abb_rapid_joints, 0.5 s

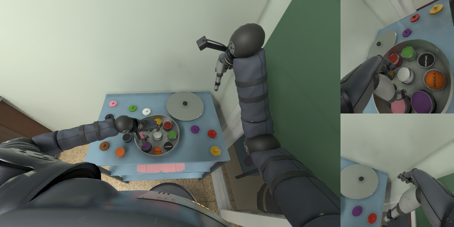R joints 52 1 -29 103 8 -115 32, 574 -54 372, 0 0 -100, 100 0 0, 96, tips 15 -12 123, 21 106 124, 4 106 125, -13 107 122, -28 104 102. L joints 9 57 -46 119 33 -45 18, 396 199 71, 0 0 -100, -80 60 0, 33, tips 15 -14 124, 15 -80 126, 6 -43 71, -10 -40 62, -21 -39 56. Torso joints 839. Base. Camera 120 19 719, 55 15 -82, 27 -96 0
T_ROB_R: MoveAbsJ [51.6,0.5,-29.1,102.7,8.3,-115.1,31.8], vmax, fine, tool0;
T_ROB_R: g_MoveTo 96.0;
T_ROB_R: Set_thumb [14.9,-12.0,123.1];
T_ROB_R: Set_index [21.1,105.7,124.2];
T_ROB_R: Set_middle [3.9,106.3,125.3];
T_ROB_R: Set_ring [-12.5,106.7,121.6];
T_ROB_R: Set_little [-28.2,104.4,102.2];
T_ROB_L: MoveAbsJ [8.5,57.2,-45.8,119.2,32.8,-44.6,18.3], vmax, fine, tool0;
T_ROB_L: g_MoveTo 32.8;
T_ROB_L: Set_thumb [15.1,-13.7,124.4];
T_ROB_L: Set_index [14.7,-79.8,125.6];
T_ROB_L: Set_middle [6.5,-43.1,71.4];
T_ROB_L: Set_ring [-9.8,-39.8,61.6];
T_ROB_L: Set_little [-21.5,-39.4,55.6];
Set_torso [838.9];
Set_base [0.0,0.0,0.0];

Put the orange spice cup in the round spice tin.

T_ROB_L: MoveAbsJ [-0.4,81.8,-48.3,124.2,45.4,-20.8,7.4], vmax, fine, tool0;
T_ROB_L: g_MoveTo 37.5;
T_ROB_L: Set_thumb [15.1,-10.6,124.4];
T_ROB_L: Set_index [14.7,-82.9,125.6];
T_ROB_L: Set_middle [6.5,-43.4,74.1];
T_ROB_L: Set_ring [-9.7,-39.7,65.6];
T_ROB_L: Set_little [-21.5,-39.4,59.6];
